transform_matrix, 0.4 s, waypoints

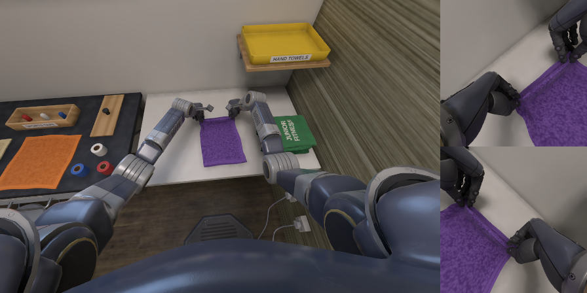R 665 -131 843, -4 12 -99, 96 29 0, 0, tips 16 37 124, 22 50 126, 3 48 125, -13 47 121, -27 49 109. L 661 34 842, -2 -12 -99, -99 16 0, 0, tips 16 -38 124, 22 -53 126, 2 -51 126, -13 -47 122, -27 -49 109. Base. Head -6 60. Camera 101 -7 1511, 49 -5 -87, -11 -99 0
right matrix: -0.289 0.957 -0.036 0.665 0.949 0.291 0.118 -0.131 0.123 0.000 -0.992 0.843; gripper: 0.000; thumb: 0.016 0.037 0.124; index: 0.022 0.050 0.126; middle: 0.003 0.048 0.125; ring: -0.013 0.047 0.121; little: -0.027 0.049 0.109
left matrix: -0.161 -0.987 -0.021 0.661 -0.979 0.163 -0.125 0.034 0.126 0.000 -0.992 0.842; gripper: 0.000; thumb: 0.016 -0.038 0.124; index: 0.022 -0.053 0.126; middle: 0.002 -0.051 0.126; ring: -0.013 -0.047 0.122; little: -0.027 -0.049 0.109
base: 0.000 0.000 0.000
head: -0.106 1.048

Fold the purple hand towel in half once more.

right matrix: -0.289 0.957 -0.038 0.666 0.950 0.291 0.116 -0.132 0.122 -0.003 -0.993 0.843; thumb: 0.022 0.080 0.098; index: 0.018 0.024 0.111; middle: 0.006 0.034 0.117; little: -0.028 0.050 0.109
left matrix: -0.161 -0.987 -0.022 0.662 -0.979 0.163 -0.122 0.035 0.124 0.002 -0.992 0.842; thumb: 0.022 -0.082 0.098; index: 0.018 -0.026 0.112; middle: 0.006 -0.037 0.118
base: 0.001 0.000 0.000
